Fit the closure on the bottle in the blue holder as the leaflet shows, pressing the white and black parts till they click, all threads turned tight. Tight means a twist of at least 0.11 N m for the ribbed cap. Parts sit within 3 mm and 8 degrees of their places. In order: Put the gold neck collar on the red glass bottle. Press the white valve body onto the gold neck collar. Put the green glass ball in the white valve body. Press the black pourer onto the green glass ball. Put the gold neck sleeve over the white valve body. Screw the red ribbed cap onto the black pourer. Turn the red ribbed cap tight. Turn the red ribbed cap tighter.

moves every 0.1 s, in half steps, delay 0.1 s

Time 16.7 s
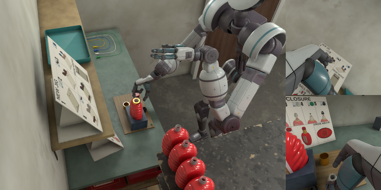C546 R504829554487587452403499525028t521525653i522591655m509554592e583823672 L528701519409514539541535584119t521514652i530370654m506370654e631804485

hold
R500502500t500501500i500498500
R500516500t500505500i501495500
R500530500
R500530500t500505500i501495500
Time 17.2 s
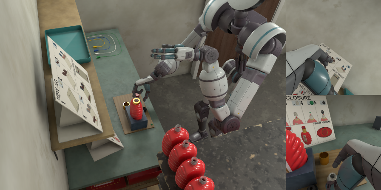C546 R504832554487587452403499525023t522528653i523587655m509554593e584823672 L528701519409514539541535584119t521514652i530370654m506370654e631805485

R500520500t500504500i500495500
Rt500504500i500495500
R502504499t500504500i500495500
Rt500504500i501495500
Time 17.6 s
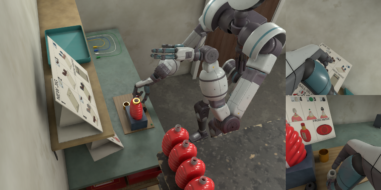C546 R504835554487587452403499525017t522531653i523582655m509554593e586824673 L528701519409514539541535584119t521514652i530370654m506370654e631804485

R500502500t500504500i501495500
Rt500504500i501495500
R500496500t499505500i500495500
R500478500t499505500i500495500
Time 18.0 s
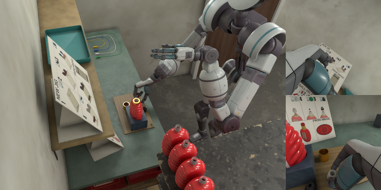C546 R504835554487587452403499525010t522535653i524577655m509554593e586824673 L528701519409514539541535584119t521514652i530370654m506370654e631804485

R500456500t500505499i500495499m500500499e478494492
R499432496t502513496i502487495m500500496e468490483
R498416488502500499500t503521493i504479492e459490469
R497408474t503523492i504478491m500500496e452488451
